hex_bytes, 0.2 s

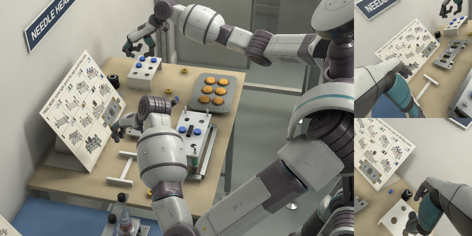R -196 1207 1878, -5 100 -1, -100 -5 -3, 21, tips 24 30 133, 25 87 135, 8 54 93. L -175 1185 1291, -1 100 0, 81 0 -59, 119, tips 22 14 152, 30 -130 153, 6 -130 155. Base. Camera 1349, -2 64 77, 100 3 0

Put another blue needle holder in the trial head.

6968878318017FC8C9D2D800800800800800800800800800800800800800800800000800800800800800800800800800800800800
